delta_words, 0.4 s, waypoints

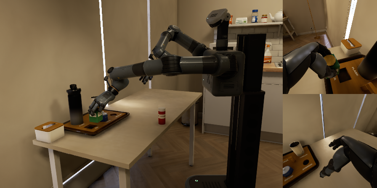R 7 271 1484, -57 82 -10, -16 0 99, 92, tips 17 -7 123, 29 101 125, 6 101 125, -13 40 67. L -269 386 1225, -49 85 22, 40 -1 92, 51, tips 17 -12 123, 27 -80 125, 6 -80 125, -13 -42 57. Base. Camera 1269, -1 24 97, 100 3 0

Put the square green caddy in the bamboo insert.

R right 0 tipaway 0 close 1t499501500i500500500m500500500r500501499 L left 46 down 18 away 39 cw 3 close 14t502483498i499509499m500508499r500501500
